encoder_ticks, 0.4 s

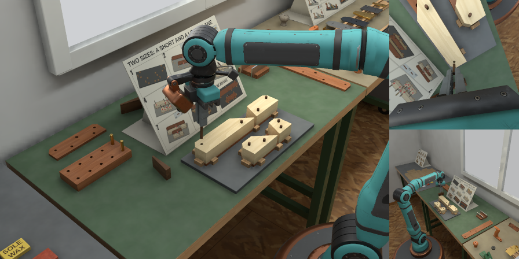R joints 5 -12 108 0 84 -45, 536 -39 995, 0 0 -100, -65 76 0, 7. Base. Camera 340 978 1730, 17 -79 -60, -98 -20 -1
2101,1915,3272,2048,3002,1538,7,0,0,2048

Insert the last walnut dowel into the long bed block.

2101,1921,3290,2045,2990,1539,0,0,0,2048
